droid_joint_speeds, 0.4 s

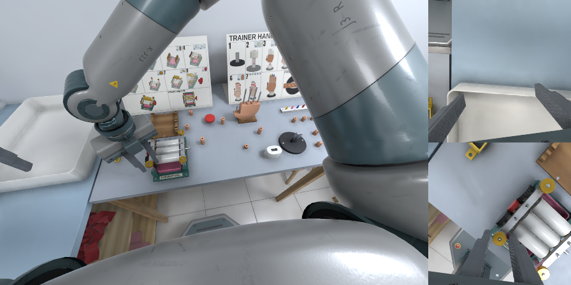R joints 124 -11 -111 111 -64 56 76, 370 157 83, 0 0 -100, 52 -85 0, 33. L joints 109 93 -90 124 -79 106 -136, 373 526 147, 0 -1 -100, -20 98 -1, 128. Torso joints 606. Camera 125 -10 500, 56 -11 -82, -19 -98 0

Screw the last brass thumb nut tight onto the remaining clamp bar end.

[-0.28, 0.09, 0.24, 0.00, -0.24, 0.34, -2.10, 0.74, 0.00, 0.00, 0.00, 0.00, 0.00, 0.00, 0.00, 0.00, -0.001]
